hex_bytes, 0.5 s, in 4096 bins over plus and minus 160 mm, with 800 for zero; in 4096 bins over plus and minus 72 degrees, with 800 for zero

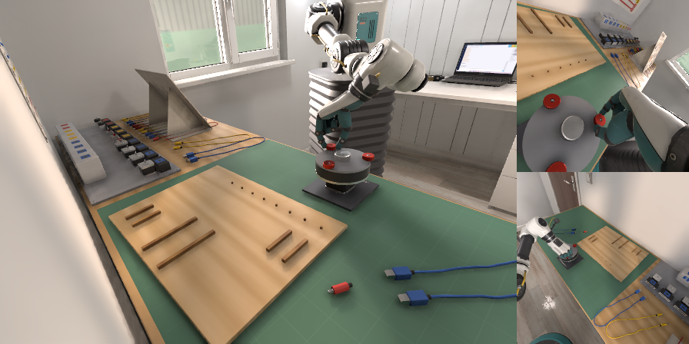R 165 282 636, 0 100 0, -90 0 44, 10, tips 15 29 124, 15 64 125, 7 45 63, -10 42 56, -22 42 51. Base. Camera 387, -4 48 88, 100 9 0

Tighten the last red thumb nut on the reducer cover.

7FC7F87FE8027FF593D7A7E27518257E38C68338008008007FD8037FD800800800800800800
